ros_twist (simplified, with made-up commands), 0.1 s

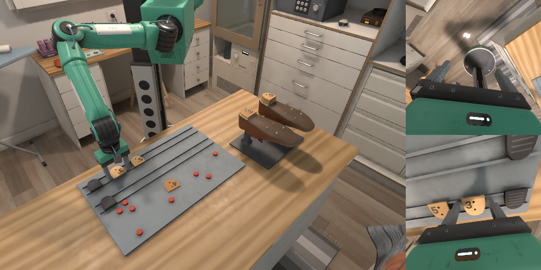R -30 -760 31, 0 0 -100, -65 -76 0, 68. L 416 184 371, 0 0 -100, 0 -100 0, 110. Base. Camera 376 -1391 797, -9 75 -65, 99 12 0

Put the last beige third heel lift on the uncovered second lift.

right_twist: {linear: {x: -0.001, y: -0.004, z: -0.002}, angular: {x: 0.00, y: 0.00, z: 0.00}}
right_gripper: {position: 0.043}
left_twist: {linear: {x: 0.000, y: 0.000, z: 0.000}, angular: {x: 0.00, y: 0.00, z: 0.00}}
left_gripper: {position: 0.110}
cmd_vel: {linear: {x: 0.000, y: 0.000}, angular: {z: 0.00}}
